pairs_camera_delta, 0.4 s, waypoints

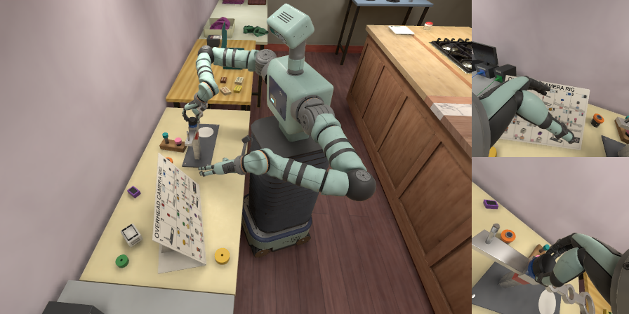R -215 -182 1234, 0 71 70, -96 -19 19, 39, tips 12 13 104, 18 65 105, 3 64 105. L -82 28 914, -46 -7 89, 83 -38 40, 81, tips 13 10 103, 18 -89 104, 3 -89 105. Base. Camera 1762, -1 -71 -70

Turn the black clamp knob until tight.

R: position x=+1 y=+0 z=+1 rotation rx=+0.1 ry=+0.2 rz=+0.0 grip=+7 thumb thumb_x=+1 thumb_y=-3 thumb_z=+0 index index_x=+0 index_y=+3 index_z=+0 middle middle_x=+0 middle_y=+3 middle_z=+0 | L: position x=+0 y=-1 z=+1 rotation rx=-0.1 ry=+0.0 rz=+0.0 | base forward=+0 left=+0 turn_left=+0.0
